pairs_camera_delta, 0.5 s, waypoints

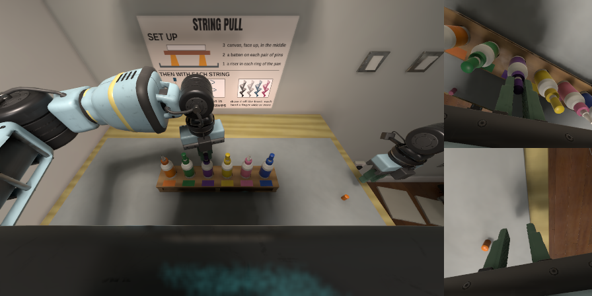R 522 109 526, -1 64 77, 100 -7 7, 28. L -52 24 473, 0 63 78, 97 -20 16, 14. Base. Head 0 50. Camera 1408, 0 -64 -77

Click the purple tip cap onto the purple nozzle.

R: position x=+0 y=-2 z=+1 rotation rx=-0.9 ry=+0.3 rz=-0.2 | L: position x=-2 y=+0 z=+0 rotation rx=-0.3 ry=-0.3 rz=+0.7 grip=+17 | base forward=+0 left=+0 turn_left=+0.0
